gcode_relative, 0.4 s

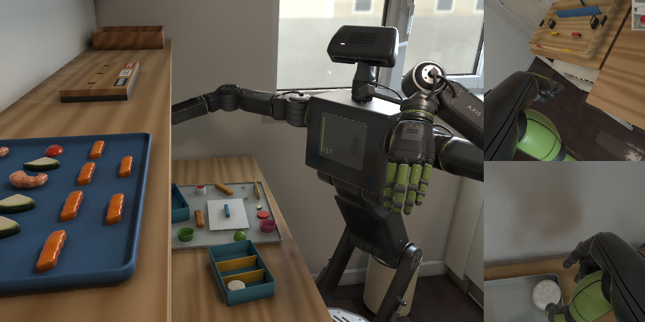R 485 -676 93, 28 22 -93, 44 -90 -7, 35, tips 15 13 124, 15 81 125, 6 44 74, -10 40 66, -21 39 60. L 377 332 375, -1 1 -100, -90 -43 0, 96, tips 15 12 123, 21 -106 124, 4 -106 125, -13 -107 122, -28 -104 102. Base. Camera 1046 678 740, -59 -71 -40, -77 64 0

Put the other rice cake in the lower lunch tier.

T1 G91 G1 X-0.2 Y-2.5 Z0.8 A0.0 B0.0 C0.0 S34.4
